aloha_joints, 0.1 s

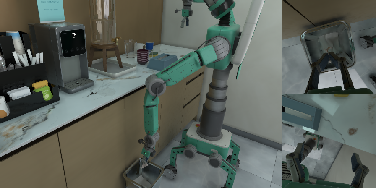R joints 156 45 52 114 -46 -89 53, 374 -273 1139, 0 0 -100, 0 -100 0, 116. L joints 59 34 16 69 -42 17 -4, 310 495 365, 20 -3 -98, -14 -99 0, 3. Torso joints 248. Camera -145 1433 1334, 43 -80 -42, -88 -48 2
[1.032, 0.592, 0.272, 1.202, -0.727, 0.288, -0.063, 0.02, 2.726, 0.786, 0.908, 1.986, -0.800, -1.548, 0.920, 1.00, 0.248]

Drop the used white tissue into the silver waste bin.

[1.013, 0.590, 0.287, 1.178, -0.738, 0.282, -0.055, 0.00, 2.726, 0.785, 0.907, 1.986, -0.800, -1.548, 0.920, 1.00, 0.248]
